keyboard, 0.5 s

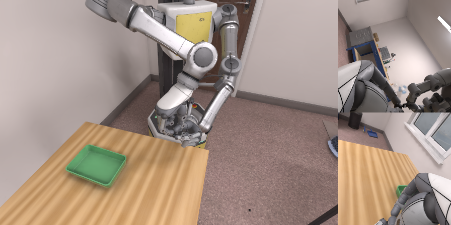R 11 392 374, 5 100 -5, -87 2 -50, 0, tips 18 43 123, 19 60 125, 7 47 78, -11 43 69. L 19 418 379, -72 -38 -58, -63 1 77, 0, tips 17 -39 134, 19 -61 135, 7 -49 68, -11 -47 60. Camera 1273, 0 64 76, 100 1 0

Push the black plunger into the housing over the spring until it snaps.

R> f2 L> x1
